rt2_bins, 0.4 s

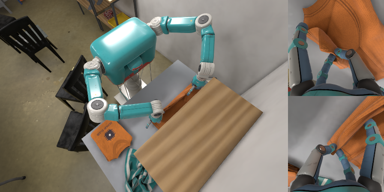R 507 -161 53, 0 -1 -100, 100 1 0, 0, tips 0 -6 124, 75 0 121, 0 7 123, -76 0 121. L 534 190 94, 0 -1 -100, 100 2 0, 0, tips 0 5 123, 76 0 122, 0 -9 123, -75 0 122. Base. Camera 680 -334 949, -36 23 -90, 65 75 -7

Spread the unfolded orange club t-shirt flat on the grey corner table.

0 138 128 124 128 128 128 255 128 128 128 128 128 128 128 128 128 128 128 128 155 128 113 128 128 128 255 128 128 128 128 128 128 128 128 128 128 128 128 128 128 128
